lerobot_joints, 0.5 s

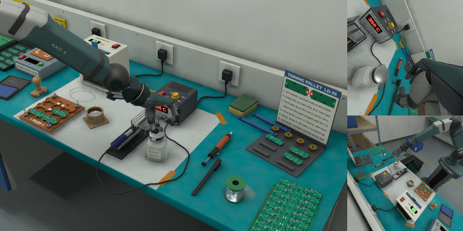R joints 24 41 91 3 -36, 674 -287 135, 5 -41 -91, 100 6 3, 15, tips 18 26 107, 17 68 107, 6 44 74. Torso joints 574. Base. Camera 117 -1098 917, 47 65 -60, 82 -58 0
{"j1.pos": 24.4, "j2.pos": 41.0, "j3.pos": 91.2, "j4.pos": 2.9, "j5.pos": -35.5, "grip.pos": 15, "thumb_x.pos": 17.6, "thumb_y.pos": 26.1, "thumb_z.pos": 106.8, "index_x.pos": 17.2, "index_y.pos": 67.8, "index_z.pos": 107.5, "middle_x.pos": 6.1, "middle_y.pos": 43.6, "middle_z.pos": 74.2, "t1.pos": 573.6, "forward.pos": 0.0, "left.pos": 0.0, "turn_left.pos": 0.0}

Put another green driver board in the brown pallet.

{"j1.pos": 29.8, "j2.pos": 55.5, "j3.pos": 66.9, "j4.pos": 10.6, "j5.pos": -44.4, "grip.pos": 15, "thumb_x.pos": 17.6, "thumb_y.pos": 25.5, "thumb_z.pos": 106.5, "index_x.pos": 16.8, "index_y.pos": 67.8, "index_z.pos": 107.4, "middle_x.pos": 6.1, "middle_y.pos": 43.7, "middle_z.pos": 73.6, "t1.pos": 573.6, "forward.pos": 0.1, "left.pos": 0.0, "turn_left.pos": 0.0}
